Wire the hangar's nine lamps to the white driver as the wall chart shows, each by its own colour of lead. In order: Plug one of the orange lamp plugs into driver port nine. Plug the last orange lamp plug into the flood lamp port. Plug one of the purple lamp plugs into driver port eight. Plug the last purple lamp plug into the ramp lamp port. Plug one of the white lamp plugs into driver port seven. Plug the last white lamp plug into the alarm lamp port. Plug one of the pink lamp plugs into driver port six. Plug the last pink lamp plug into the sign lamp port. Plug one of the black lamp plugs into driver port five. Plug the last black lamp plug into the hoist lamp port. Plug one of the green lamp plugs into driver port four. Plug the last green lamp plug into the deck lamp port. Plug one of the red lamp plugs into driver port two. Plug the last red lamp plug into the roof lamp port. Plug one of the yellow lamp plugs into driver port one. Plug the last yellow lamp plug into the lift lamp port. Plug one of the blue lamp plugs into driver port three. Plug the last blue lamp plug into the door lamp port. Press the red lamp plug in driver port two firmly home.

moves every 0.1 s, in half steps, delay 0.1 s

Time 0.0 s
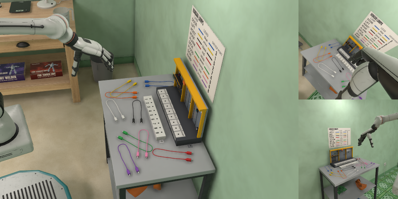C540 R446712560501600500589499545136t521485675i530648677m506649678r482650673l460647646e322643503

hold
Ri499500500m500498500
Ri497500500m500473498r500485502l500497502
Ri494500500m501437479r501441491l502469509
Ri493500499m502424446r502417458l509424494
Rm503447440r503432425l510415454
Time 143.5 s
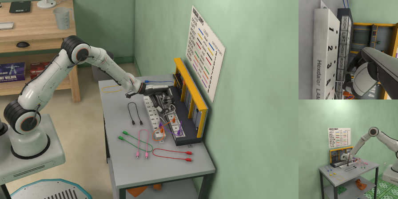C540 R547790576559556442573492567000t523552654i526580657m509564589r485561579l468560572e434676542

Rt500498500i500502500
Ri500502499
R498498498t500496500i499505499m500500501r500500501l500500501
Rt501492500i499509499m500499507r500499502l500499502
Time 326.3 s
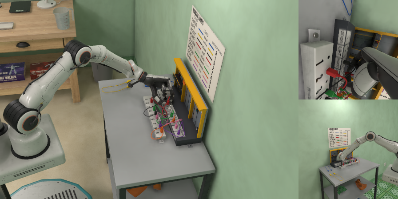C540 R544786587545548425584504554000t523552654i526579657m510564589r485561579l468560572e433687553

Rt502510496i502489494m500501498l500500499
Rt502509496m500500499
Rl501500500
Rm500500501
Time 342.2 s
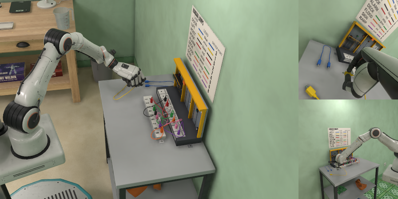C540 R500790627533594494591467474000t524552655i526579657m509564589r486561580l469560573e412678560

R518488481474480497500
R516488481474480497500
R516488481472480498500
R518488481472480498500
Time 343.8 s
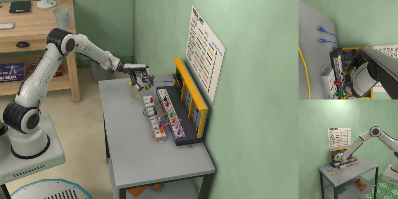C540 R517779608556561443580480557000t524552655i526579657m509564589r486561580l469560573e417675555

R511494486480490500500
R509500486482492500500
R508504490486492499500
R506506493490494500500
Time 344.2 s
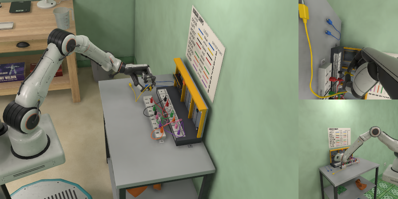C540 R520778606560552439576489565000t524552655i526579657m509564589r486561580l469560573e418675555

R501502496t502513494i503486492
Rt501509496i502490495m500501499r499501499l500500499
Rt501507497i502492496
hold
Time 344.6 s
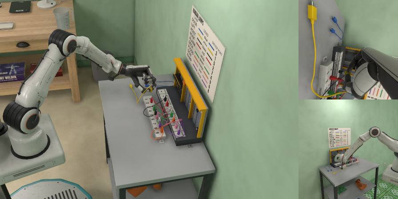C540 R521779605561549438574492567000t524552655i526579657m509564589r486561579l469560572e418676555

Rl501500500
hold
hold
hold
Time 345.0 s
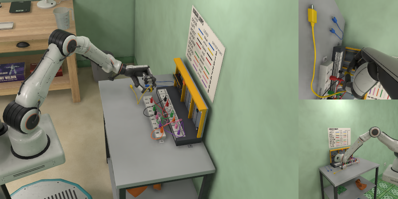C540 R521779605561549438574492567000t524552655i527579657m509565588r485562579l468560572e418676555

hold
hold
hold
R498514498501500496500t501509496i501490495m500499501
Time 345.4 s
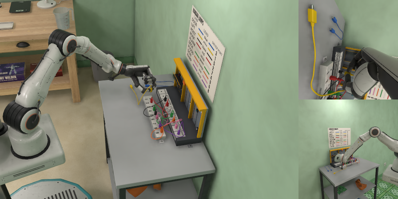C540 R521779605561549438574492567000t524552655i527579657m509565588r485562579l468560572e418676555

R497530497501500494500i501489495
R497538497501500494500t502511495i502488494
R498532498501500494500t502513494i503486492
R498528498501500496500t502512495i503487493
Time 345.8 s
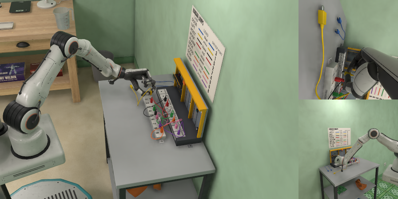C540 R520786605563547438574489567000t524552655i527579657m509564589r485562579l468560572e419681558

R498520498t501510496i501489494m500500499
R498514498
R498510498
R498508498502500498500
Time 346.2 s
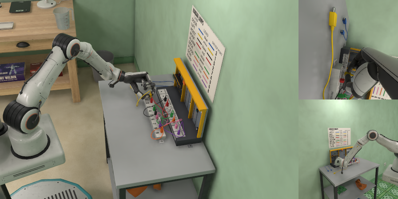C540 R520790605563546438574488567000t524551655i526579657m509564588r485562579l468560572e420684560

R499508496503500497500m500500501
R499506496503498497500
R499508496502500498500t502511495i502488494
R499508494502500498500t503513494i503486492
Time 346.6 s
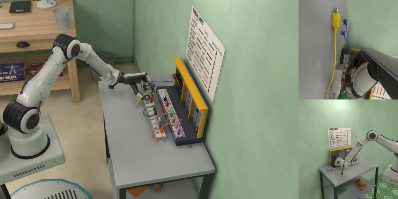C540 R520791606565546439573485567000t523551654i526579657m509564589r485562579l468560572e420685561

Rt503515493i503484491
Rt504517492i504483490
Rt504519491i504481489
Rt505521490i505479487
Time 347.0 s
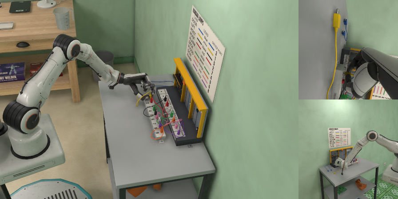C540 R520792606565546440573484567000t523552654i526579657m509564589r485562579l468560572e420685561

R502504492
R502508492
R500510492
R500512492502500498500
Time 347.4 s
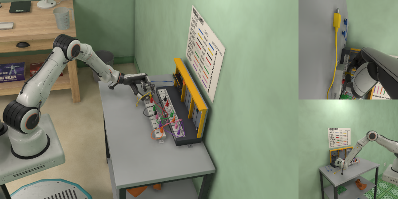C540 R520792606565546440573484567000t523552654i526579657m509564589r485562579l468560572e420685561

R500514492
R500516490502502498500
R500518490503502497500
R500516490
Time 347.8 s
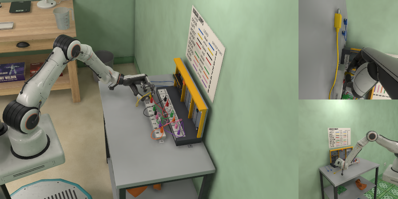C540 R520793606566547441573481566000t523552654i526579657m509564589r485562579l468560572e421686561

R500514490
hold
R502508492497500503500
R501504494492500507500
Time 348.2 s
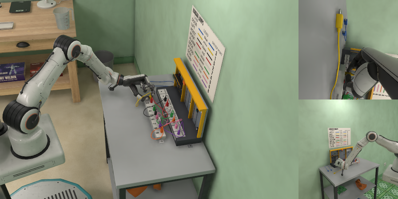C540 R520793606566546441572481566000t522552654i526579657m509564589r485562579l468560572e421686561

R501500496492500509500
R503498497492500509500
hold
hold
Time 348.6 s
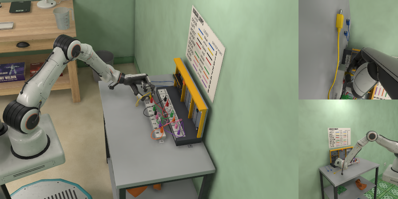C540 R520793606564547439573488567000t523552654i526579657m509564589r485562579l468560572e421686561

R501498494
hold
Rt503516493i503484491
Rt501505498i501494497
Rt500499500i500501500l500500501
Rt500498500l500500501
R501498496t500498500i500502500l501500500
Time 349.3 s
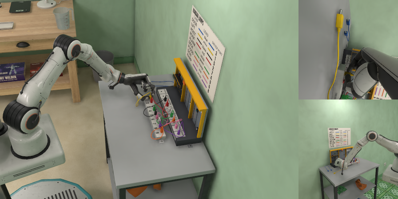C540 R520793606564546439573488567000t523550655i526580658m509564589r485562579l468560572e421686561

Rt500498500i500502500l501500500
Rt500494500i499507499m500499502r500499502l501499501
Rt501492500i499509499m500499508r500500505l501497506
Rt501495500m500497510r500499506l501498505
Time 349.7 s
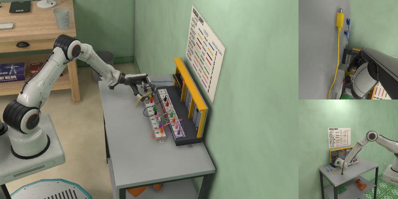C540 R521793605564546439573488567007t523546654i525585657m509563591r485561580l468559573e421686561

Rt501500500i500502500m500499510r501497509l501498507
Rm500500508l501500504
Rr500499503l500501504
R496496499r500500503l500500502
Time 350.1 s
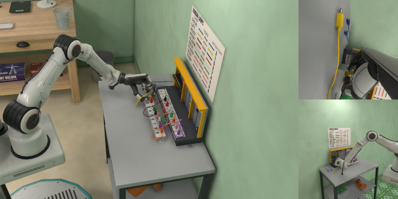C540 R521793605564546439573488567010t524544654i525589657m509561603r486558590l469557581e421686561

R483484513500498500500m500500501l500500502
R465472529502494500500
R450466545502488498500r500499502l501499501
R443472549504486499500m500500501l501499501
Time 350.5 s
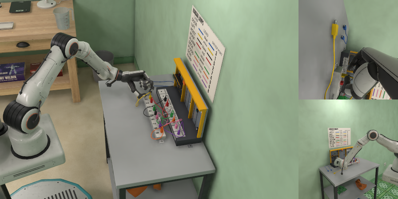C540 R514788612567547442570487571010t524544654i525589657m509561605r486558593l469557583e416682561

R450476545511484496500l501499501
R468484528519482496500
R483490515527480500500
R491494504530480502500
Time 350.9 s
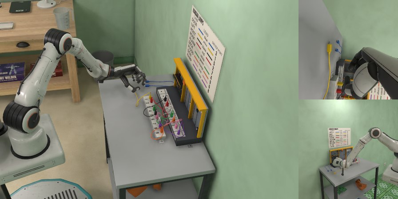C540 R507785620574550456560478577009t524544654i525589657m509561605r486557594l470556584e412678560

R494494501532482505500
R493494503529484508500
R495494503529484510500
R496496501530484513500
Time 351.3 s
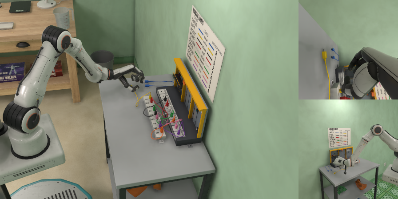C540 R505784624577562482550461577009t524544654i525589657m509561605r486557594l470556584e413670553

R496496501530486514500
R495494503529486516500
R495494503529486518500
R495494503528486520500
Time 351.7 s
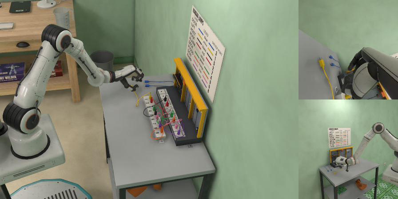C540 R504784626571570502547451574009t524544654i525589657m509561605r486557594l470556584e414667548

R495494503528488522500
R495494503528488522500
R497494505526488524500
R497496503523490527500
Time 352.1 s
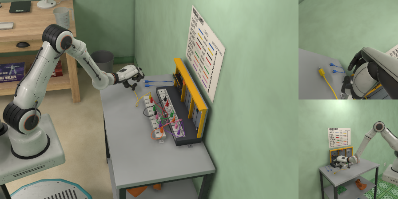C540 R502784629558578523548444567009t524544654i525589657m509561605r486557594l470556584e417664543

R497494505523490527500
R495492505523490527500
R495492505520490529500
R497492505516490530500
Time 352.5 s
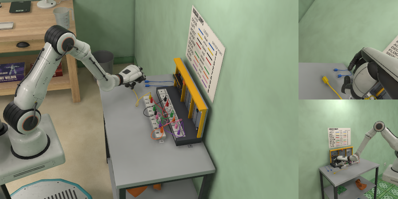C540 R499783632537583542556445562009t524544654i525589657m509561605r486557594l470556584e421663538

R496494507514490530500
R496494507513492527500
R497494503509494524500
R495494503506496520500
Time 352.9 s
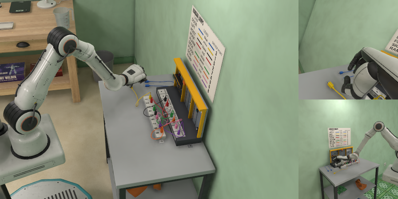C540 R497783634516585550563452561009t524544654i525589657m509561605r486557594l470556584e424663535

R498494500504498511500
hold
hold
hold
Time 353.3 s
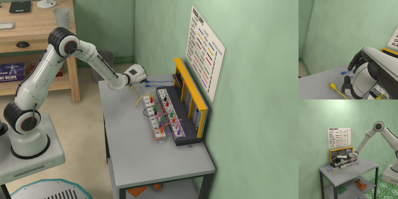C540 R497782635512585552564454561009t524544654i525589657m509561605r486557594l470556584e425663534

hold
hold
R498498500
hold
R498498500
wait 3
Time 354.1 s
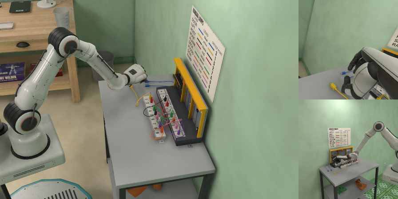C540 R497782635512585552564454561009t524544654i525589657m509561605r486557594l470556584e425663535

R500502498500500510500
R498506498500500518500
R499510496499502524500
R497512495498504528500
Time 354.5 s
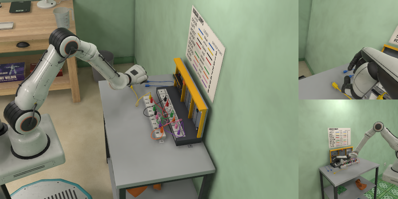C540 R496784635502586552570462561009t524544654i525589657m509561605r486557594l470556584e426664534

R497516495496506530500
R497516497493508531500
R497516497492512529500
R497514495491514525500
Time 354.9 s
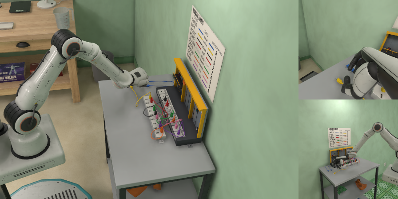C540 R494788635486586549579480558009t524544654i525589657m509561605r486557594l470556584e427665535

R497512497490512520500
R497512497490512516500
R497510497491512512500
R497508495492510509500
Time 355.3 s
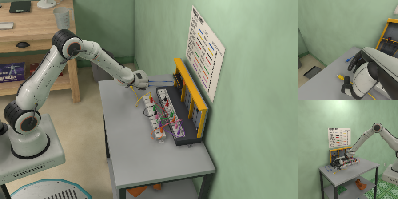C540 R493792634477587544587498550009t524544654i525589657m509561605r486557594l470556584e427666536

hold
hold
hold
R493510515500502500500
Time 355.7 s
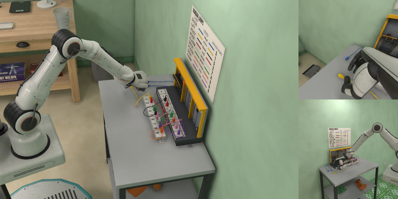C540 R493792634476587543588500548009t524544654i525589657m509561605r486557594l470556584e427666536

R486522530
R483534531500502500500
R489532522500504498500
R494530511
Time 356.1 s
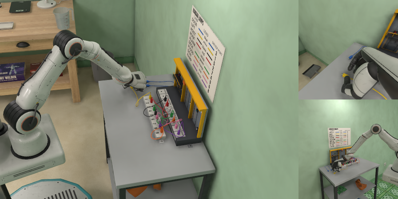C540 R490799640477587543589500546009t524544654i525589657m509561605r486557594l470556584e428671542

R499522504
R500516500
R498508498
R498504498
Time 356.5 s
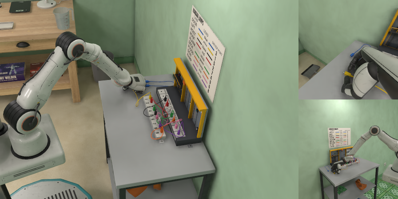C540 R490803641478587543589500546009t524544654i525589657m509561605r486557594l470556584e429673544

hold
hold
R498500498500506500500t500502500i500497500
R498500498500514500500t500504500i500495500
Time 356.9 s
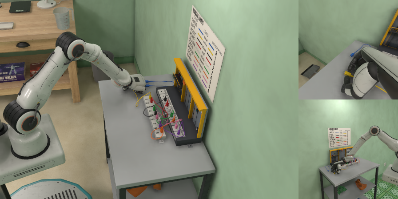C540 R490803641479587544590499544009t525545654i525588656m509561605r486557594l470556584e429673544

R497500497500518500500
R497500497500518500500t500503500i501495500
R497500497500512500500t500502500i501495500
R498500498500506500500t500502500
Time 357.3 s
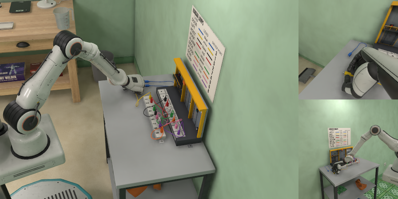C540 R490803641484587546594500534002t525549654i526583656m509561605r486557594l470556584e426672545

Rt500503500i500495500
Rt500499500i500499500
R498500498t500505498i501495497m500500497r500500497l500500498
Rt501510495i502490494m500499495r500500496l501500496
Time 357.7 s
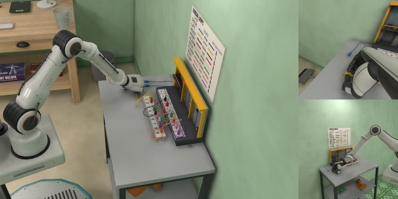C540 R490803641484587547595500532000t525550654i526580656m509561605r486557593l470556584e426672545

Rt501513494i502488493r500500496l501501496
Rt501512495m500500495r500500496l501501496
Rt501510497i502491496m500500495r500500496l501501497
Rt501511496i502489495m500500495r500500496l500501497
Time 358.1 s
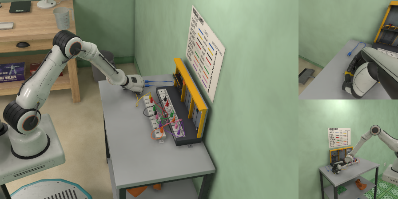C540 R490804641484587546595500533000t525551653i526579656m509561599r486557588l470557579e426672545

Rt501513495i502487494m500500496r500501496l500501497
R501480496502500498500t501513494i502487493m500500496r499501496l500501497
R503456495503498495500m500501496r499501496l500501497
R514450491501496484500t501511495i502489494m500501497r499501497l500501497
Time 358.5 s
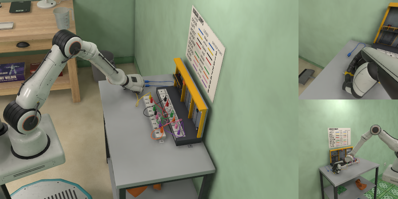C540 R491799641486587548594497533000t525551654i526579656m510561592r486558582l470558574e425670543

R524466483499492475500t501509496i502491495m500501497r500502497
R531478478496492471500m500502498l500501498
R534478476493494466500t501510496i502490495r500502499l500501499
R531478478489496465500t501512495i502488494r499502499
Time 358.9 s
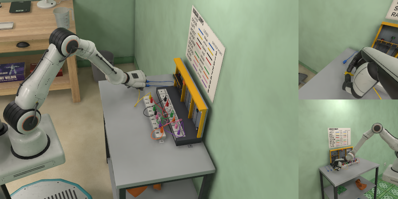C540 R497794637500589545591482537000t524551654i526579656m510563589r486559580l469559572e424667541

R531480480487496467500t502513494i503487492
R529484480484498468500i503487492
R529484480482500468500
R528482482480500469500
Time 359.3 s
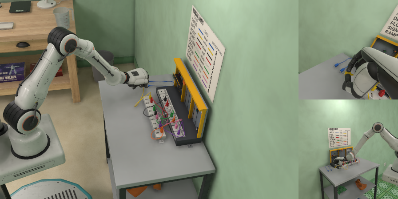C540 R506790632524591534582462543000t525551653i528579656m510564589r485561579l469560572e422666541

R526482483480502471500
R526480483478504471500
R526482483477504473500
R526484483475504474500
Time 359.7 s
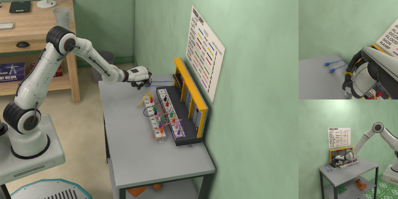C540 R512786628541589520575454548000t525551653i528579656m510564589r485561579l469560572e421666542

R526484483472506476500
R526484483472508478500
R526484485472508480500
R524484485469510481500
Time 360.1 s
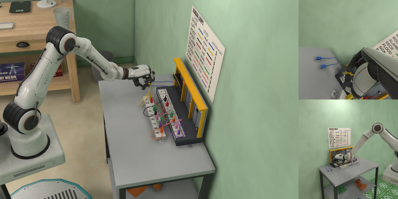C540 R519783623556583500569453555000t525551653i528579656m510564589r485561579l469560572e420667544

R526482485469512483500
R526482485468512485500
R526482485468512487500
R526486485468512489500
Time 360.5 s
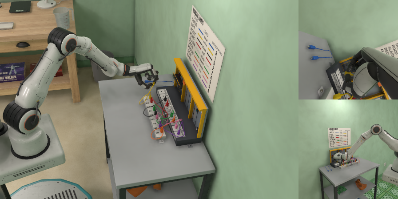C540 R526779619564573477569458559000t525551653i528579656m510564589r485561579l469560572e420671548

R528488485467514493500
R528490483468516497500
R528490485469516500500
R528490485469514502500
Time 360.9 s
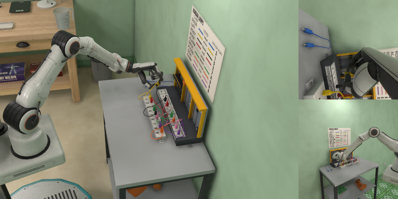C540 R532777614562562453574471560000t525551653i528579656m510564589r485561579l469560572e422677553

R528492485471514504500
R526492485474514507500t503513494
R523494487480512508500
R519498490484508507500
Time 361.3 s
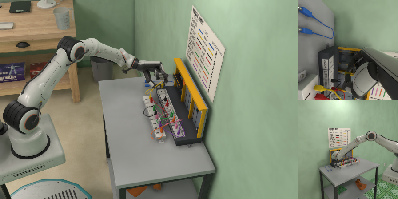C540 R538775609552553433583489555000t525551654i528579656m510564589r485561579l469560572e426688558

R514506491489506506500
R508506493493504505500
R503502497i501487493
Rt503508497i500491495m500501499
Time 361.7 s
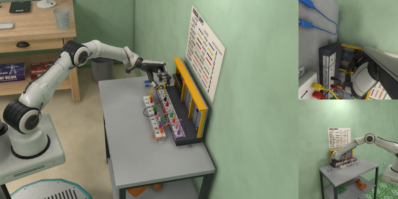C540 R539776608547550428585496553000t525551654i528579656m510564589r485561579l469560572e428693560

Rt502505498i499495497
hold
hold
hold
